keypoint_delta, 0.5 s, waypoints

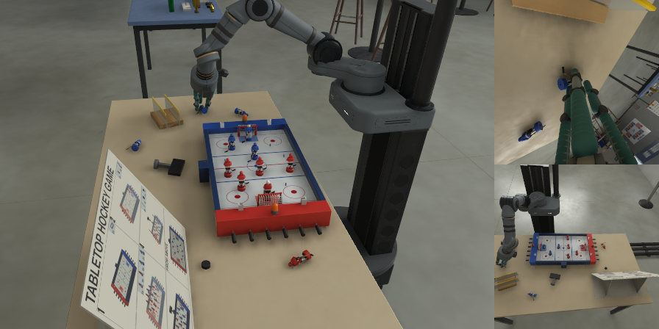R -175 716 1512, -15 87 48, -95 -26 18, 30. Base. Camera 739, 1 55 83, 100 -1 0

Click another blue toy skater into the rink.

R500486500492498501507502499
